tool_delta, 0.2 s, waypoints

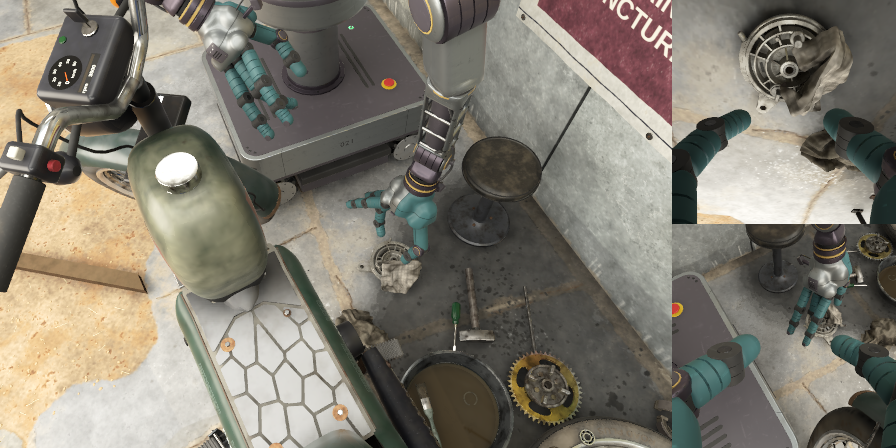R -122 784 850, 73 67 -12, -16 0 -99, 77, tips 0 -41 232, 37 149 218, 0 65 235, -37 149 218. L 133 1201 640, -20 97 -16, 60 -1 -80, 81, tips 0 59 236, 37 -164 207, 0 -50 239, -37 -165 206. Camera 1347, -2 86 50, 100 3 0

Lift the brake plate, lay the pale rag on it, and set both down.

R500500500500500500501t500499500i500499500m500499500r500500500 L495520520505500517486t500492497i500500500m500507498
